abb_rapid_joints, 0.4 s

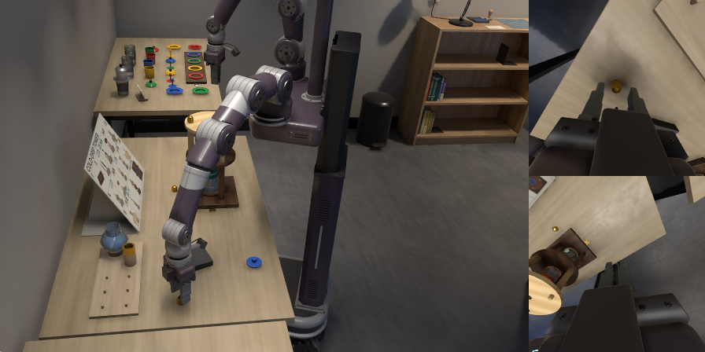R joints 6 2 33 114 0 31 -3, 353 -219 361, 0 0 -100, -6 -100 0, 13. L joints 70 83 23 42 0 32 -20, 222 632 39, -1 -1 -100, 76 -65 0, 44. Torso joints 808. Base. Camera -154 1650 1103, 13 -84 -52, -98 -18 6
T_ROB_R: MoveAbsJ [6.0,2.4,32.9,114.2,-0.2,30.7,-2.5], vmax, fine, tool0;
T_ROB_R: g_MoveTo 12.6;
T_ROB_L: MoveAbsJ [69.8,82.6,23.3,42.4,-0.4,32.0,-19.8], vmax, fine, tool0;
T_ROB_L: g_MoveTo 44.3;
Set_torso [808.4];
Set_base [0.0,0.0,0.0];

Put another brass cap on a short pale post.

T_ROB_L: MoveAbsJ [69.9,89.1,20.3,37.7,-0.4,33.2,-19.5], vmax, fine, tool0;
T_ROB_L: g_MoveTo 11.3;
Set_base [0.0,-0.1,0.0];
